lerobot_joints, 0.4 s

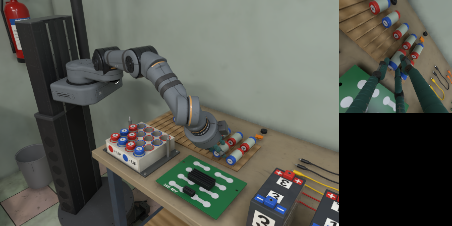R joints 8 26 70 47 13 93 -56, 702 -118 36, 22 61 -76, 25 72 65, 38. Torso joints 751. Base. Camera 816 -867 563, -33 82 -46, 93 37 0
{"j1.pos": 7.6, "j2.pos": 25.9, "j3.pos": 70.3, "j4.pos": 47.1, "j5.pos": 12.6, "j6.pos": 93.0, "j7.pos": -56.3, "grip.pos": 29, "t1.pos": 750.9, "forward.pos": 0.0, "left.pos": 0.0, "turn_left.pos": 0.0}

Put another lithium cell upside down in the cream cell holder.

{"j1.pos": 2.3, "j2.pos": 28.8, "j3.pos": 52.7, "j4.pos": 57.8, "j5.pos": -0.5, "j6.pos": 96.5, "j7.pos": -46.0, "grip.pos": 22, "t1.pos": 751.0, "forward.pos": 0.0, "left.pos": 0.1, "turn_left.pos": 0.0}
